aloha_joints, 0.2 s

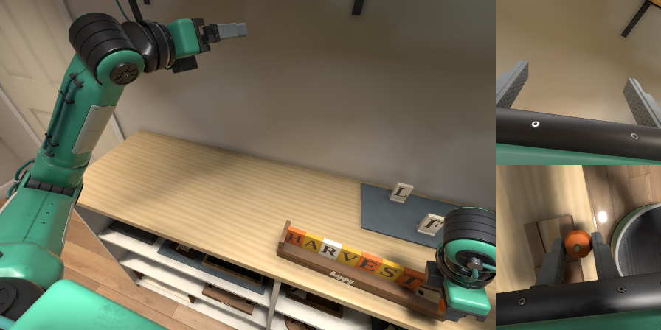R joints 92 56 -104 131 -101 98 169, 418 -289 93, -2 -32 -95, -100 5 1, 30. L joints 56 51 -15 131 48 -70 -127, 577 259 494, 93 -35 -7, -31 -90 32, 110. Torso joints 657. Base. Camera 133 30 596, 70 27 -66, 35 -94 0
[0.972, 0.888, -0.260, 2.295, 0.842, -1.221, -2.215, 1.00, 1.605, 0.976, -1.821, 2.288, -1.762, 1.708, 2.946, 0.27, 0.657, 0.000, 0.000, 0.000]

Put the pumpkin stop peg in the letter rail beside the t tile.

[0.973, 0.888, -0.259, 2.296, 0.842, -1.221, -2.215, 1.00, 1.598, 0.955, -1.809, 2.225, -1.764, 1.692, 2.906, 0.00, 0.657, 0.000, 0.000, 0.000]
